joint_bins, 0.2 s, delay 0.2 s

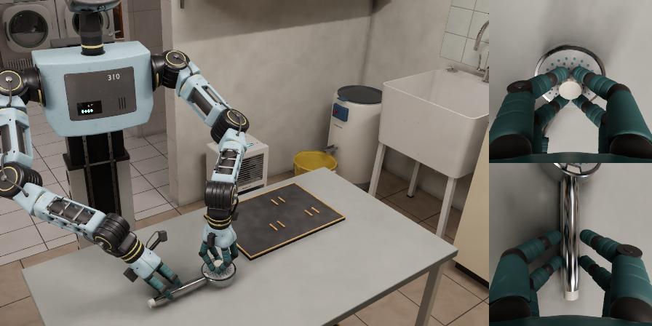R joints 46 12 -57 62 62 -54 17, 580 28 32, 24 55 -80, 92 14 37, 21, tips 19 -18 131, 19 18 131, -19 19 131, -19 -19 131. L joints 60 24 -68 63 62 -85 -111, 566 171 46, 0 0 -100, 83 56 0, 4, tips 19 9 131, 19 -10 131, -19 -9 130, -19 10 131. Torso joints 761. Base. Camera 1518 -270 932, -77 41 -48, 45 89 3

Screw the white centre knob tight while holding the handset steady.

128 128 128 128 128 128 128 47 128 128 128 128 128 128 128 128 128 128 128 128 129 129 125 131 129 130 85 16 129 131 128 128 125 128 128 125 129 128 131 128 128 128 128 128
